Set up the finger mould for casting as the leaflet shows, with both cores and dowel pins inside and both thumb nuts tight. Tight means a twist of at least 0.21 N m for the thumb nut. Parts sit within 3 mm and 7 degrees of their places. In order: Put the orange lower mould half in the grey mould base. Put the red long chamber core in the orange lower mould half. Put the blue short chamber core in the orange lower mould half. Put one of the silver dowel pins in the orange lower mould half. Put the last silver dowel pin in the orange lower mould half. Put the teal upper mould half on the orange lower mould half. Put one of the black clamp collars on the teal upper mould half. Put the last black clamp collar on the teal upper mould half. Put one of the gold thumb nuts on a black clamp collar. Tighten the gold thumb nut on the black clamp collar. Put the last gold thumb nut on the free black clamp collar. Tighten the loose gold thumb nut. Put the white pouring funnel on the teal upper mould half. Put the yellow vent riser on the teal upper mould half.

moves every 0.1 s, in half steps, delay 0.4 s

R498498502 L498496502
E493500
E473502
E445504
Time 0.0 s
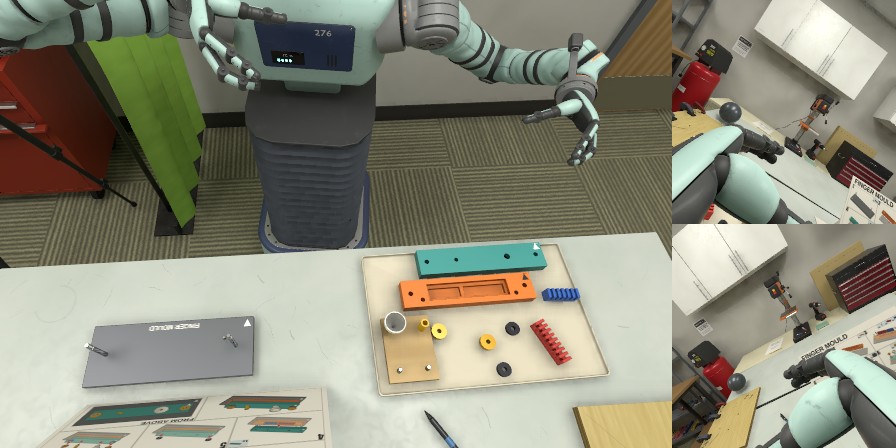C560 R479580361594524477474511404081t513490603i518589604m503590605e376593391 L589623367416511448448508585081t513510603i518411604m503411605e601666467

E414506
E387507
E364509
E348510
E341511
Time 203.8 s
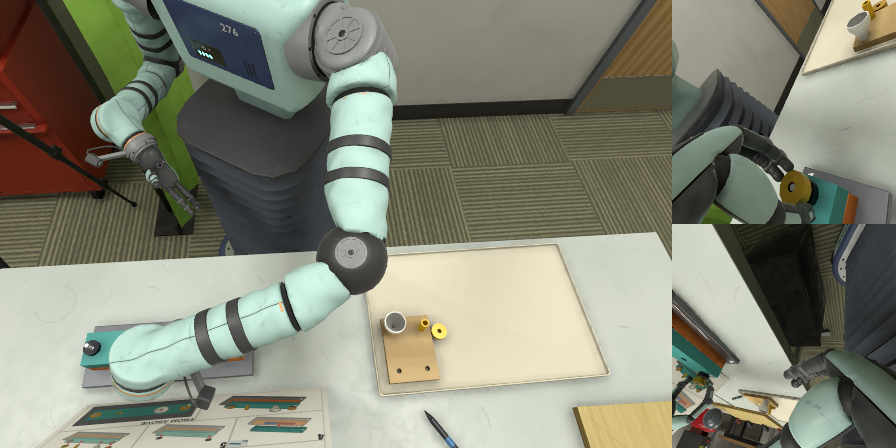C560 R426665363556475421542591501081t513490603i518589604m503590605e396672469 L457676300500600500454500411035t513484604i518437605m503437605e507618310

L500496500499390502500
L500496500499390502500
L499496502501390503500
L499498502501390503500e581482528
L501498503499388502500
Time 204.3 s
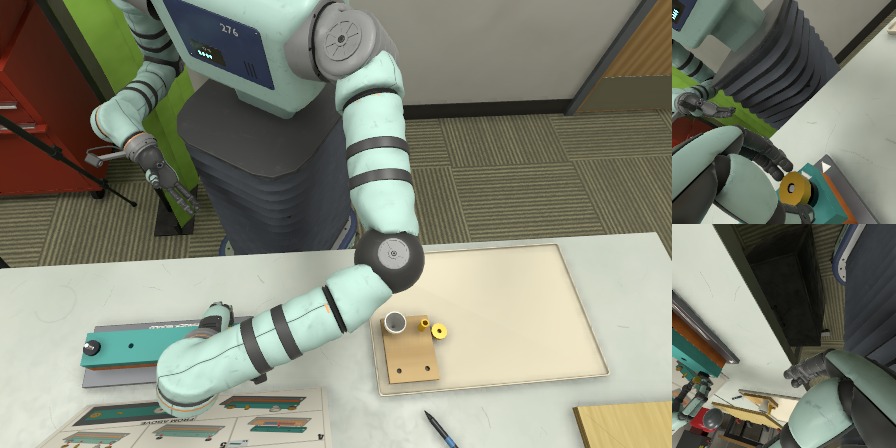C560 R426665363556475421542591501081t513490603i518589604m503590605e396672469 L457677300501600499536499407035t513485604i517437605m503436605e526621313

L501496503499398502500
L499494504499438504500
L496496505499478504500
hold
L499496502t500497500i500502500m500502500
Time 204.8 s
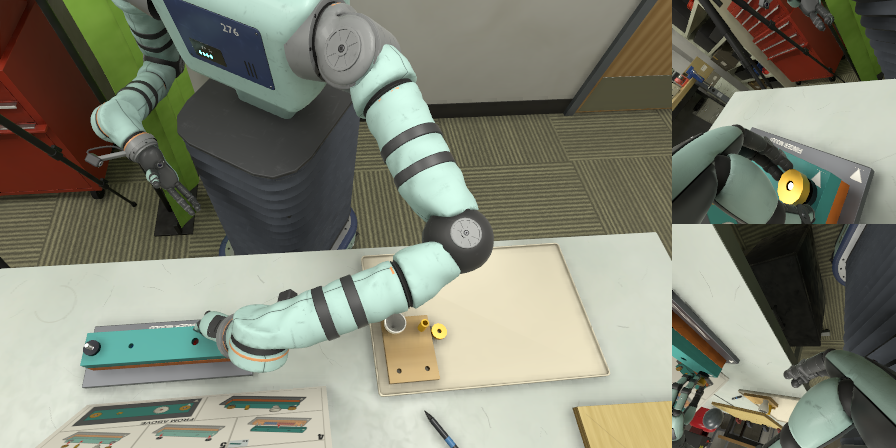C560 R426665363556475421542591501081t513490603i518589604m503590605e396672469 L457677300502600500599498485036t513485604i517437605m503436605e546615319

Lt500495500i500504500m500504500
hold
Lt500496500i500504500m500504500
Lt500497500i500503500m500504500
Lt500499500i500499501m500499501
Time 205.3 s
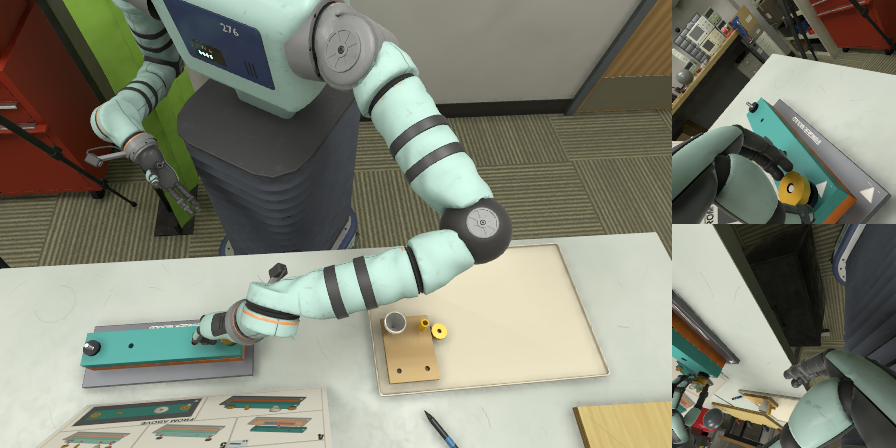C560 R426665363556475421542591501081t513490603i518589604m503590605e396672469 L457677300500600500600500503034t513484604i517438605m503437605e547615320

Lt500494498i500502499m501500500
Lt501487496i500507498m500502499
Lt501483495i500510497m500504498
Li500508498
L497496501500508500500t501484496i500510498m500503500
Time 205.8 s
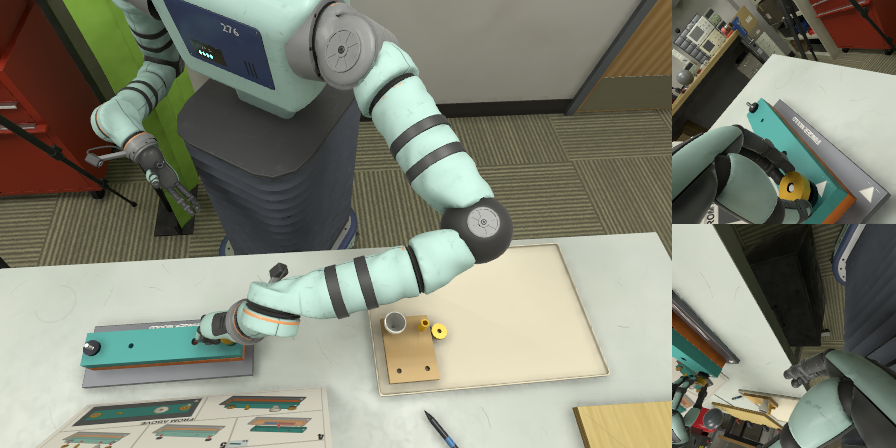C560 R426665363556475421542591501081t513490603i518589604m503590605e396672469 L457676300500600500600500503026t513480604i517441605m503441605e547615320

L497498501501546498500
L499498502500586500500
L497498503500606500500
L497496503500612500500t502487496i499509497
L499496504502612501500t502488497i499508498m500502499
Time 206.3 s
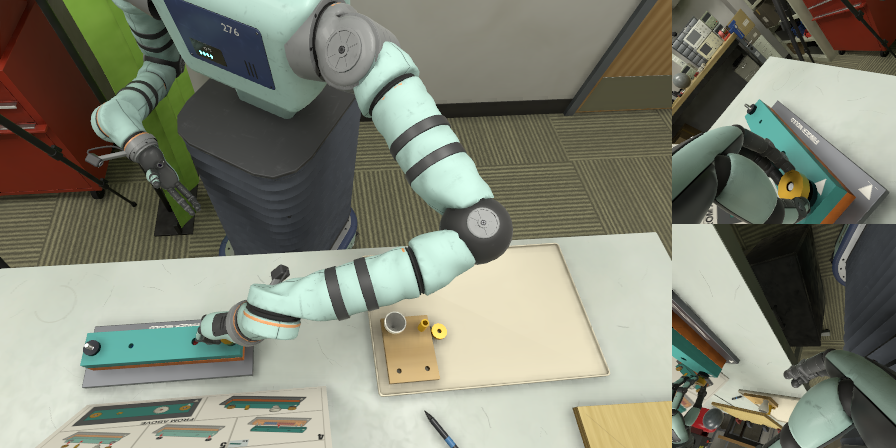C560 R426665363556475421542591501081t513490603i518589604m503590605e396672469 L457677300501600500599499488022t513477604i518442605m503443604e546615319

L499498504500610500500t501490497i499506498m500501499
L498496506498610499500t501491498
L499496504499610497500
L499496504499612497500t501487497i500507499m501501500
L499496504499604497500t500485496i500509498
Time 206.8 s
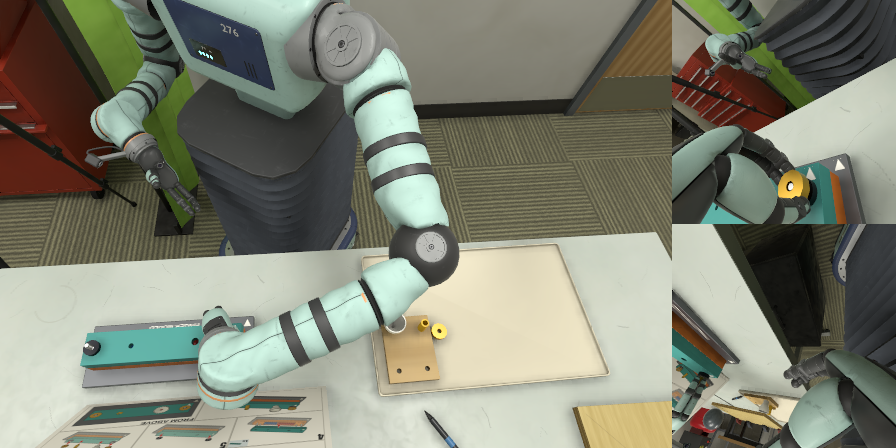C560 R426665363556476421542591501081t513490603i518589604m503590605e396672469 L457677300499600500541500409022t513478604i517442605m503443604e526620313

L499496502501564498500m501502500
L501496503501522498500t500485496i500510498m500503500
L501498504t500486496m500503499
Lt500487497i500509498
Lt499491498i500506499m500501500
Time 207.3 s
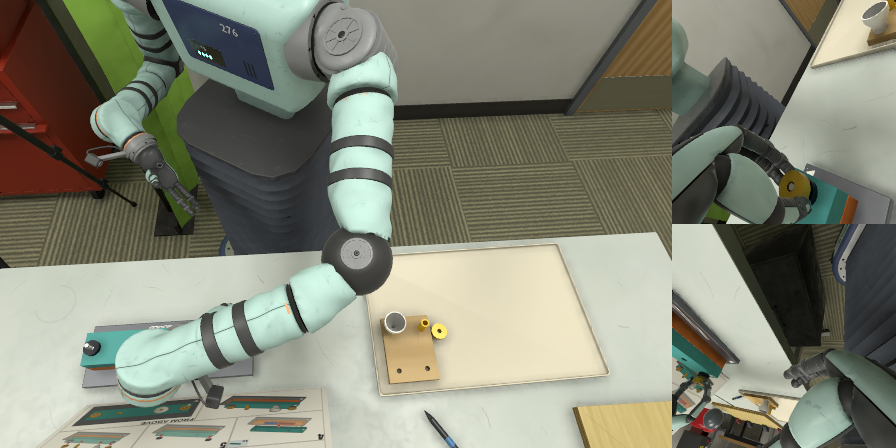C560 R426665363556475421542591501081t513490603i518589604m503590605e396672469 L457677300500600500455500411022t514478604i517442605m504443605e507618310

Lt500497499i500502499
Lt500500499i500499500m500499500
Lt500501500i500498500m500498500
Lt500501500i500498500m500497500
Lt500502500i500497500m500497500
Lt500505500i500496500m500495500
Lt499505500
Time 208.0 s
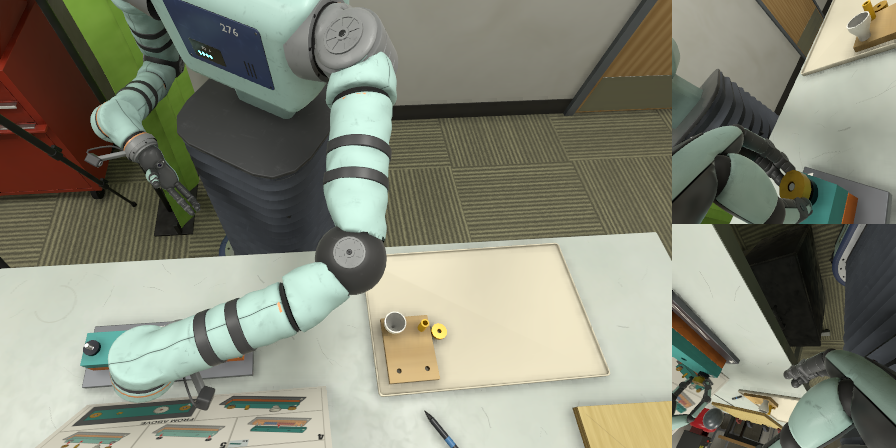C560 R426665363556475421542591501081t513490603i518589604m503590605e396672469 L457677300500600500453500412025t514480604i518441605m504443605e506618310

hold
Lt499501500i500499500
hold
L502496501
L501496503499494502500
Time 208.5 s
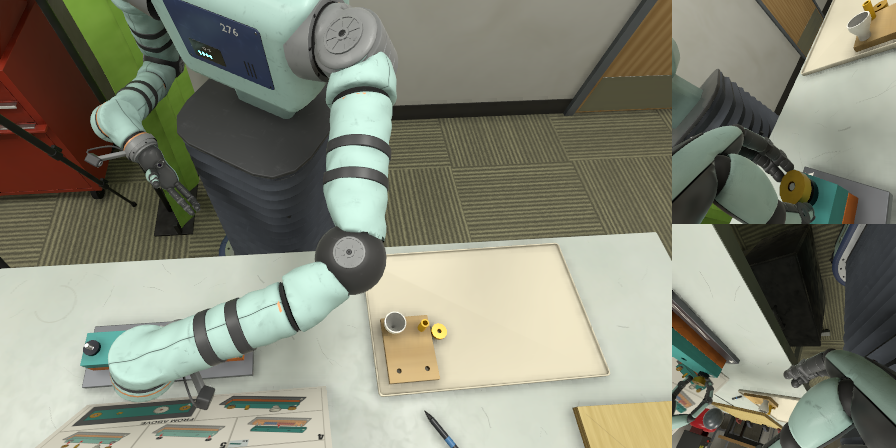C560 R426665363556475421542591501081t513490603i518589604m503590605e396672469 L457677300500600500453500412036t513485604i518437605m503437605e506618310

L501496503499454502500
L501498503500412500500
L501498503500394500500
L502496501500390500500
L502496501499390502500
L501496503501390503500
L499496502501390503500e588490528
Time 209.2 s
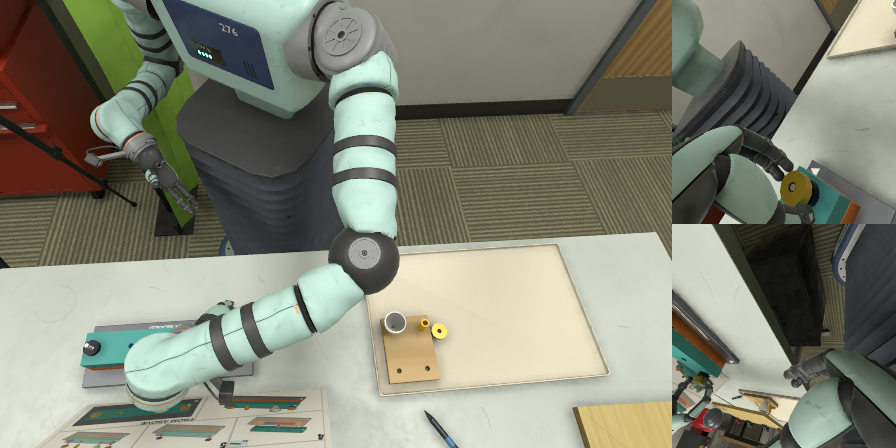C560 R426665363556475421542591501081t513490603i518589604m503590605e396672469 L457677300500600500496500400035t513485604i518437605m504437605e517620311

L499496502499390502500
L500498500499390502500
L499498502499398502500
L499494504499436504500
hold
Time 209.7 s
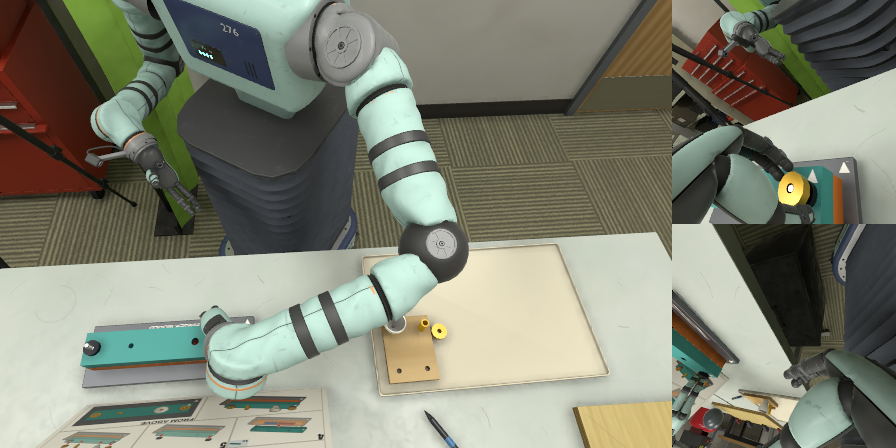C560 R426665363556475421542591501081t513490603i518589604m503590605e396671469 L457677300501600500584499446035t513485604i518437605m504437605e540618317

hold
Lt500497500i500503500m500502500
Lt500495500i500505500m500504500
Li500505500
Lt500496500i500504500m500504500
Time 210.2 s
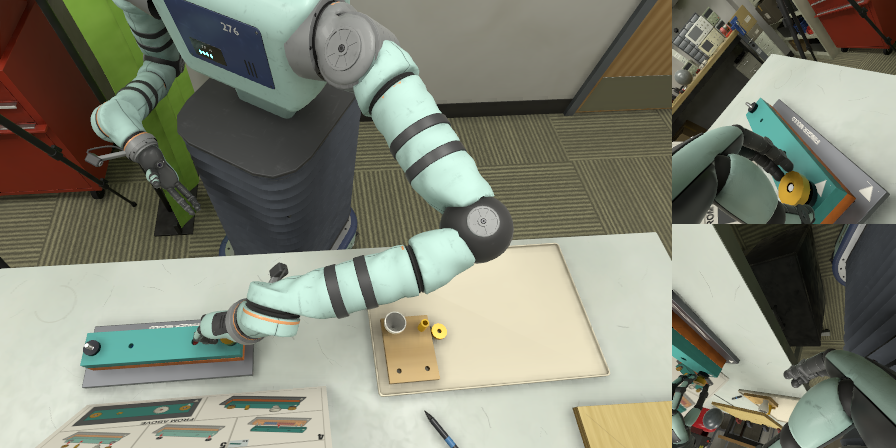C560 R426665363556475421542591501081t513490603i518589604m503590605e396671469 L457677300500600500600500503035t513485604i518437605m504437605e547614320

Lt500499500i500502500m500500501
Lt501493499i500505499m500501500
Lt501491498i500506498m500501499
Lt500494499i500504499m500501499
Lt500493499i500505499m500502500
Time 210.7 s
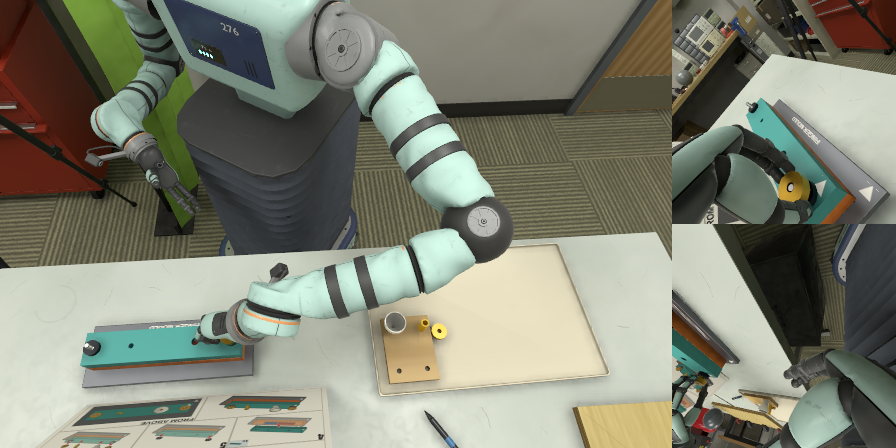C560 R426665363556475421542591501081t513490603i518589604m503590605e396671469 L457677300500600500600500503025t513479604i518442605m504441605e547614320

Lm500502500
L499498502500506500500i499506499
L499498502501546498500t501491498i499507499
L499498502501588498500m500502499
L497498501502606501500t500490497i500508498m500503499
L497498501501610503500
L499496502499610502500t498490498
L499496504500610500500t498491498i500506499
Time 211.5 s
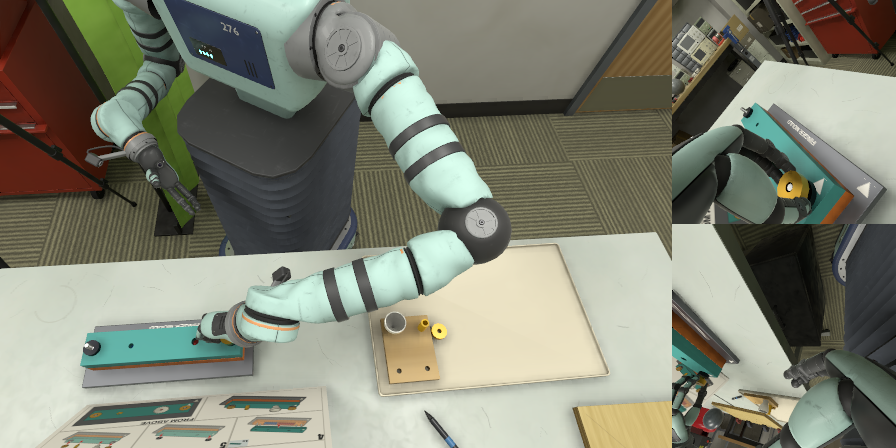C560 R426665363556475421542591501081t513490603i518589604m503590605e396671469 L457677300501600500598499479023t514478604i518443605m503442605e543616318

L497496503499610497500
L497496503499612497500t499491498
L497498503499612497500t499493498i499504499m500501500
L497498503498602499500t499495499i499503499
L499496504500564500500t499498500i500501500
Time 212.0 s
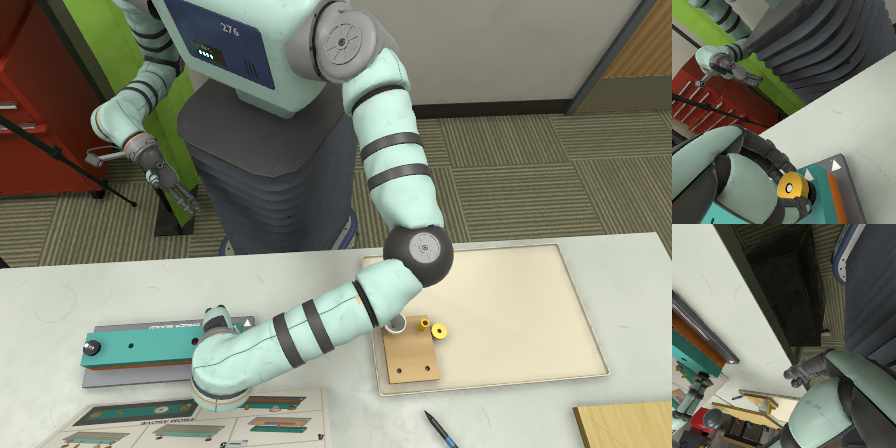C560 R426665363556476421542591501081t513490603i518589604m503590605e396671469 L457677300499600500532500405022t513479604i518444605m503443605e521619312

L499496504501524498500t499500500i501500500m500499500
Lt499501500i500499500m500498500
Lt499502500i500498500m500497500
Lt499502500i500497500m500497500
Lt499505500i500493500m500495500
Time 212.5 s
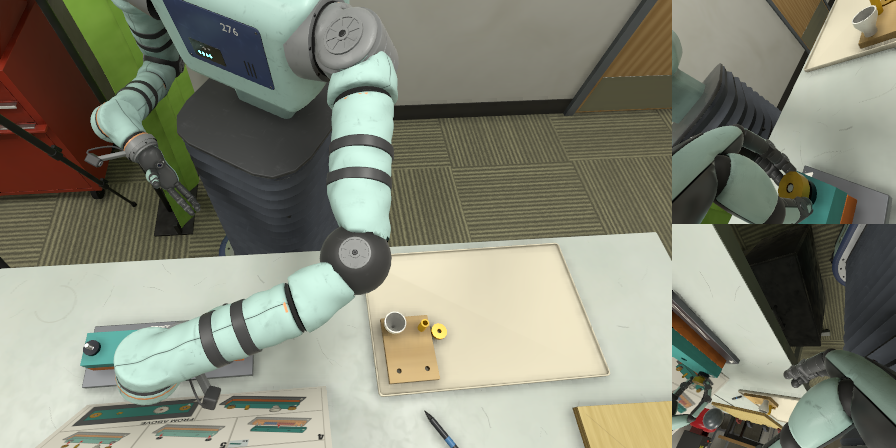C560 R426665363556475421542591501081t513490603i518589604m503590605e396671469 L457677300499600500453500412024t514480605i518443606m503443605e507618310

hold
Lt499503500i499496500
Lt499501500
hold
hold
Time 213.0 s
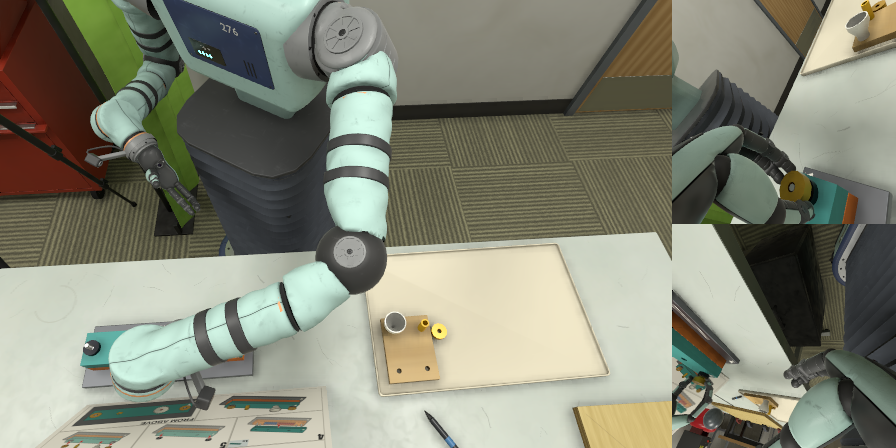C560 R426665363556475421542591501081t513490603i518589604m503590605e396671469 L457677300500600500453500412033t514484605i518438606m503439605e507617310

L501498503500492500500i500501500
L501498503500452500500
L501496503498412499500
L501496503500396500500
L501496503499390502500
L500496500499390502500
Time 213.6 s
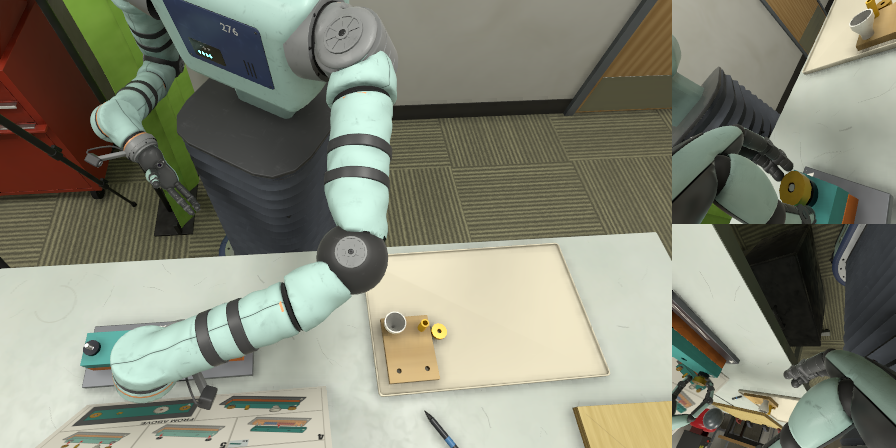C560 R425665363556475421542591501081t513490603i518589604m503590605e396671469 L457677300500600500467500406037t513486605i518436606m503437605e509618311

L500498500501390503500e590498522
L499498502501390503500
L499496502499390502500
L502496501499390502500
L501496503499398502500
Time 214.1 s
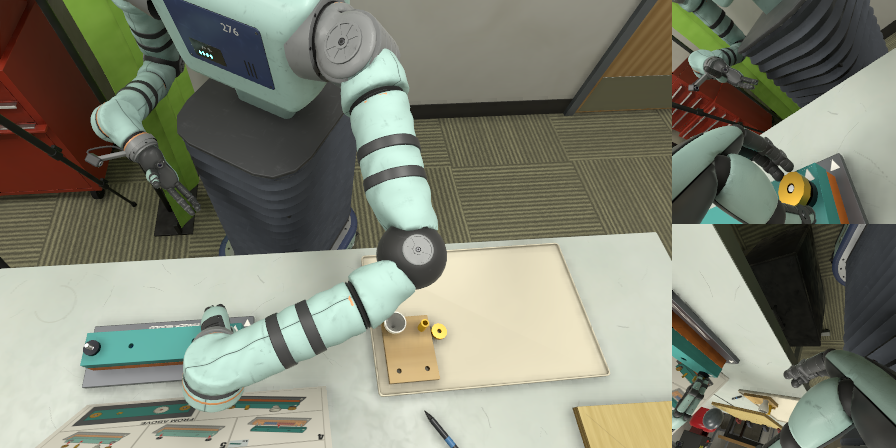C560 R426665363556475421542591501081t513490603i518589604m503590605e396672469 L457677300501600500564499423036t513486605i518437606m503437605e531619314

L498496506499438504500
L496494505499478504500
hold
Lt500496500i500504500m500502501
Lt500494500i500506500m500504501
